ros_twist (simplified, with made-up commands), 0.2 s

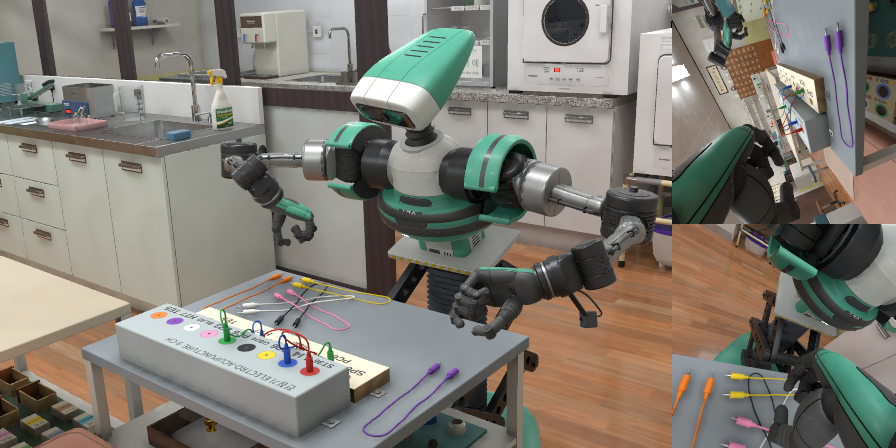R 357 -187 121, -2 -6 -100, -91 42 -1, 9, tips 18 30 107, 18 64 108, 6 43 74, -10 40 66, -21 39 59. L 623 436 166, 88 -22 -42, 25 97 0, 11, tips 17 -28 106, 17 -66 107, 7 -44 74, -10 -41 66, -21 -39 60. Base. Camera 1573 1043 676, -71 -64 -28, -66 75 -5

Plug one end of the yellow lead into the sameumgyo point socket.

right_twist: {linear: {x: -0.147, y: -0.079, z: -0.096}, angular: {x: -0.64, y: 0.26, z: 0.67}}
right_gripper: {position: 0.008}
right_thumb: {thumb_x: 0.000, thumb_y: 0.000, thumb_z: 0.000}
right_index: {index_x: 0.000, index_y: 0.000, index_z: 0.000}
right_middle: {middle_x: 0.000, middle_y: 0.000, middle_z: 0.000}
right_ring: {ring_x: 0.000, ring_y: 0.000, ring_z: 0.000}
right_little: {little_x: 0.000, little_y: 0.000, little_z: 0.000}
left_twist: {linear: {x: -0.015, y: 0.049, z: -0.004}, angular: {x: 0.02, y: 0.01, z: 0.00}}
left_gripper: {position: 0.011}
left_thumb: {thumb_x: 0.000, thumb_y: 0.000, thumb_z: 0.000}
left_index: {index_x: 0.000, index_y: 0.000, index_z: 0.000}
left_middle: {middle_x: 0.000, middle_y: 0.000, middle_z: 0.000}
left_ring: {ring_x: 0.000, ring_y: 0.000, ring_z: 0.000}
left_little: {little_x: 0.000, little_y: 0.000, little_z: 0.000}
cmd_vel: {linear: {x: 0.000, y: 0.000}, angular: {z: 0.00}}
